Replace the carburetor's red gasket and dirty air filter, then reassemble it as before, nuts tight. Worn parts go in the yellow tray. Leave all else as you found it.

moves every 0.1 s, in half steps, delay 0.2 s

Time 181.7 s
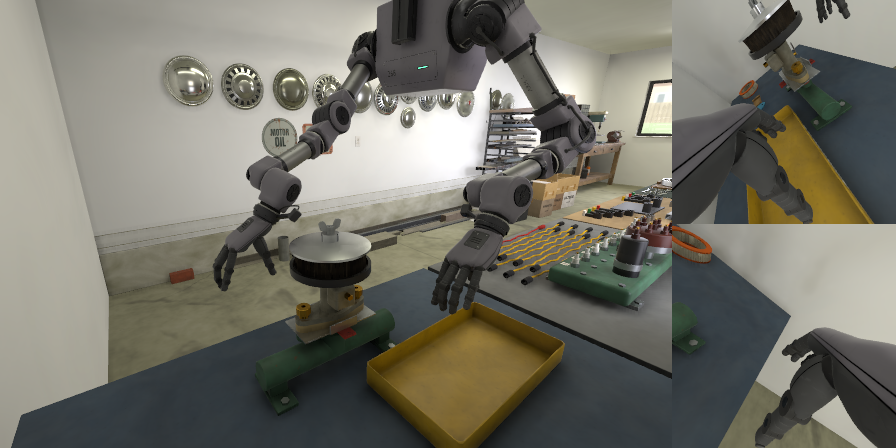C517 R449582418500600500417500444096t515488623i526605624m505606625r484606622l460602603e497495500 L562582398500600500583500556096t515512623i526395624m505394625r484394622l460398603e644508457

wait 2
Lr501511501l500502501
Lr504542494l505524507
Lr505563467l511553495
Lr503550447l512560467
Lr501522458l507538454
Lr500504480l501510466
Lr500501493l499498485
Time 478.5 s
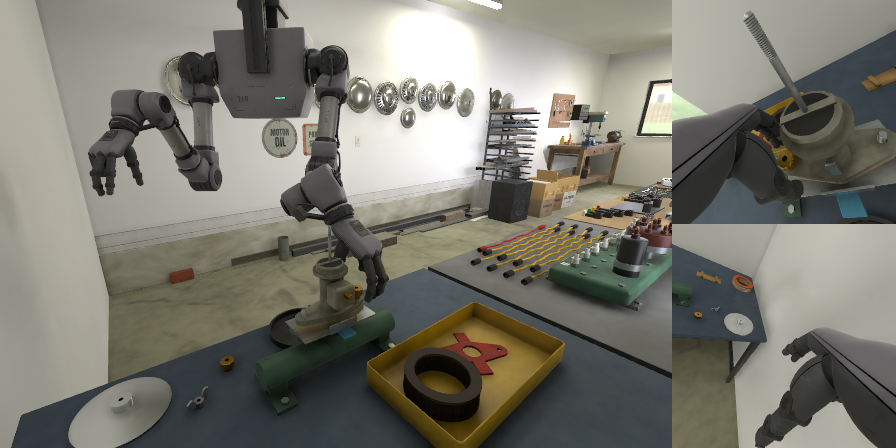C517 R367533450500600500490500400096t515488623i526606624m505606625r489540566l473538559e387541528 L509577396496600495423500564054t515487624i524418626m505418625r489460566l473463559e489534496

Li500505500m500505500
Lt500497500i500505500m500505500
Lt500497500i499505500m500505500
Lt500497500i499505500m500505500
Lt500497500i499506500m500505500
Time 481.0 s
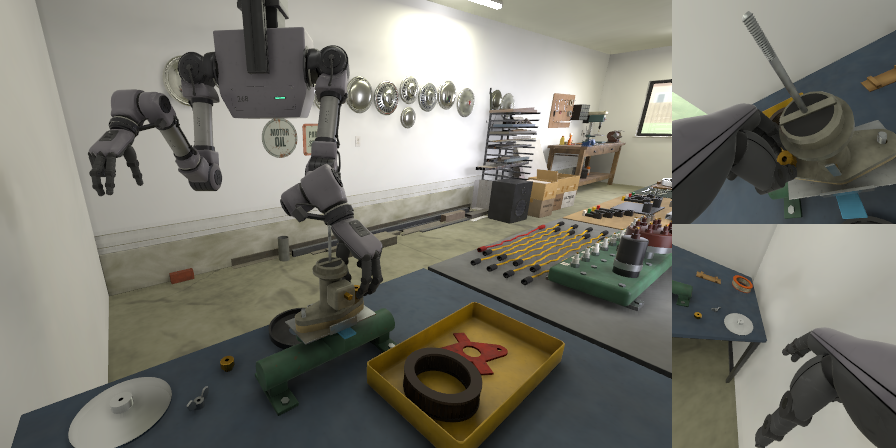C517 R367533450500600500490500400096t515488623i526606624m505606625r489540566l473538559e387541528 L509577395496600495423500564016t515469624i522439626m505437625r488459557l473462553e489534496

L500500502500540500500
L500500502500540500500r500499499l500499499
L500500502500540500500
L500500502500542500500
L500500502500542500500
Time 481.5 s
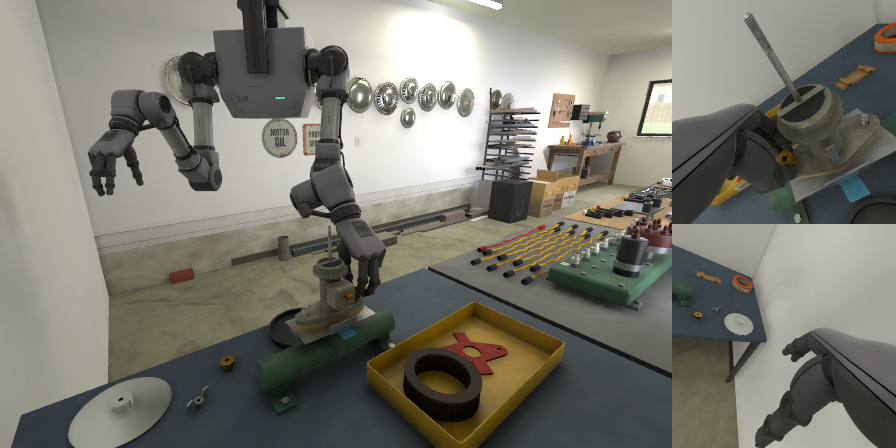C517 R367533450500600500490500400096t515488623i526606624m505606625r489540566l473538559e387541528 L509577396495600497444500583016t515469624i522439626m505437625r488458556l472461551e493536499

L500500500500540500500
L500500500500540500500
L500500502500534500500
L500500502500518502500t505462481i498524490m500521490
Lt505465483i498522491m500519491
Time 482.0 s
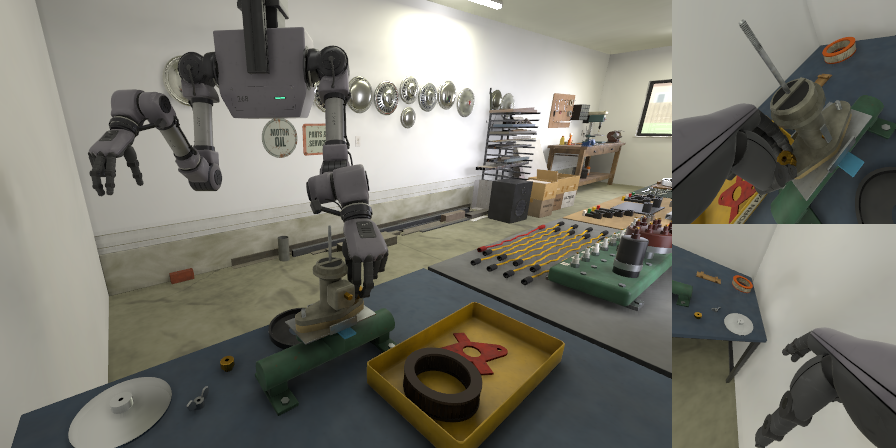C517 R367533450500600500490500400096t515488623i526606624m505606625r489540566l473538559e387541528 L509577396495600498481500598016t515469624i522439626m505437625r488457556l472460551e502537501

Lt505461479i498525489m500522489
Lt506457476i498527487m500524487
Lt505460480i498525489m500522489
Lt502481493i499512496m500510496
Lt500501500i500499500m500500501
Lm500499500
hold
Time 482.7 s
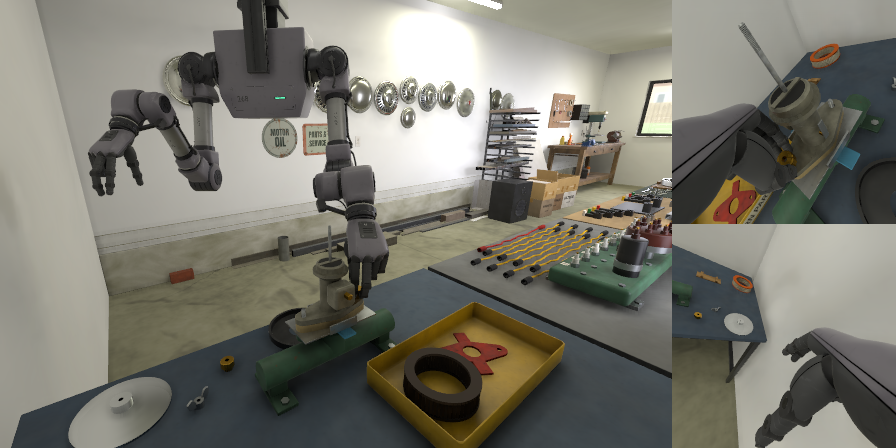C517 R367533450500600500490500400096t515488623i526606624m505606625r489540566l473538559e387541528 L509577396494600499485500599018t515470624i522438626m505437625r488457556l472460551e503537501

Lt500500499i500500499m500500499
Lt500501500i500499500m500499500
Lt500505500i501494500m500495500r500501502l500501501
Lt500508500i501490499m500490499r500501505l500501504
Lt500509500i501489499m500488499r500501505l500501504
Lt500509501i501490500m500489500r500501506l500501505
